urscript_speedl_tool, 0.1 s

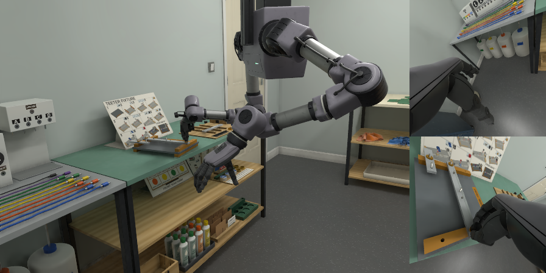R -122 465 1727, 0 100 -1, -31 1 95, 18, tips 14 30 124, 22 63 124, 5 63 125, -12 42 56, -28 40 51. L 21 408 956, 0 100 0, 99 0 16, 96, tips 15 12 123, 26 -105 124, 5 -106 125, -16 -106 122, -40 -102 103. Base. Camera 541, -1 26 97, 100 4 0

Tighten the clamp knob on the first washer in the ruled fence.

speedl(in_tool([0.003, -0.002, -0.007, 0.02, -0.01, 0.51]), a=5) # right
rq_move(247) # right
set_thumb([0.000, 0.000, 0.000]) # right
set_index([0.000, 0.000, 0.000]) # right
set_middle([0.000, 0.000, 0.000]) # right
set_ring([0.000, 0.000, 0.000]) # right
set_little([0.000, 0.000, 0.000]) # right
speedl(in_tool([0.000, 0.000, 0.000, 0.00, 0.00, 0.00]), a=5) # left
rq_move(0) # left
set_thumb([0.000, 0.000, 0.000]) # left
set_index([0.000, 0.000, 0.000]) # left
set_middle([0.000, 0.000, 0.000]) # left
set_ring([0.000, 0.000, 0.000]) # left
set_little([0.000, 0.000, 0.000]) # left
set_base([0.000, 0.000, 0.00])
